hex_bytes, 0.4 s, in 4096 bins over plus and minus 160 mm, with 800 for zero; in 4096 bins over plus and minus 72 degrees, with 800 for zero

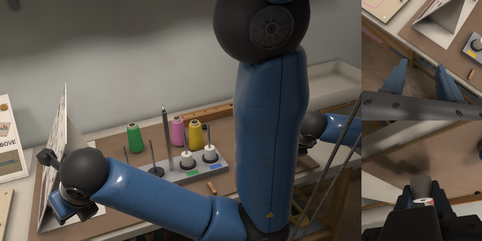R 281 640 843, -7 79 61, -99 0 -11, 38. L -279 482 490, -43 79 44, 72 0 69, 52. Base. Camera 694, -5 51 86, 99 10 0

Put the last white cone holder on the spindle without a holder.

5C4ABB5417E27FC7E2FEC80080080080080080072E800800800
